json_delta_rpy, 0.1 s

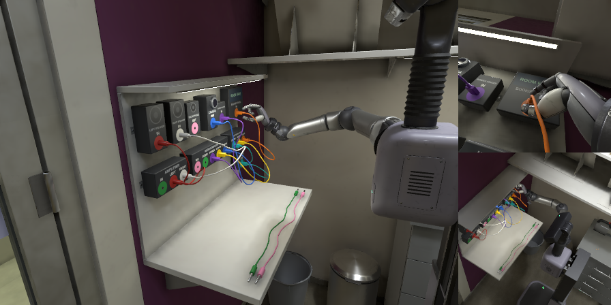R 617 -351 347, 77 63 3, 11 -18 98, 13, tips 13 22 105, 13 58 105, 5 36 62, -8 34 55. Base. Camera 168 723 534, 42 -86 -30, -90 -43 -4

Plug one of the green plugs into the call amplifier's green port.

{"arm": {"position": {"x": -7.6, "y": -4.7, "z": -0.1}, "grip": 0.15}}
